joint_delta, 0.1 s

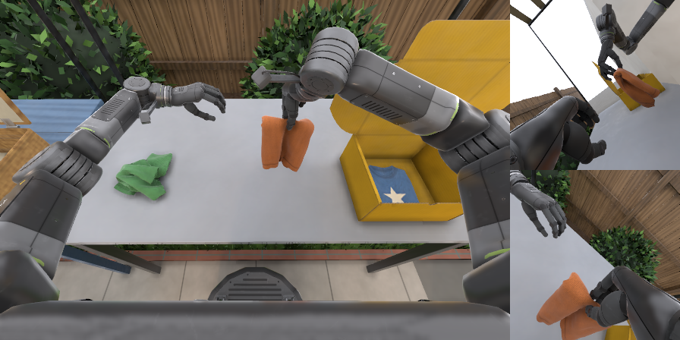R joints 78 33 -67 112 53 -94 64, 477 -86 269, -4 -1 -100, 99 11 -4, 1, tips 15 33 125, 22 49 125, 2 48 126, -13 88 122, -28 95 107. L joints 65 29 -59 45 142 -74 -92, 589 123 201, 6 -67 -74, -7 74 -67, 33, tips 15 -23 124, 21 -71 125, 4 -71 125, -12 -72 121, -28 -74 109. Torso joints 331. Base. Head 0 54. Camera 74 1 631, 57 0 -82, 0 -100 0

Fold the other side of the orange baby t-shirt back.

R507527514526505495496499t504535484i497480491m503490494r500500500l500500500 L500500500500500500500501t500499500i500500500m500500500r500500500l500500500 B500500500 E500499
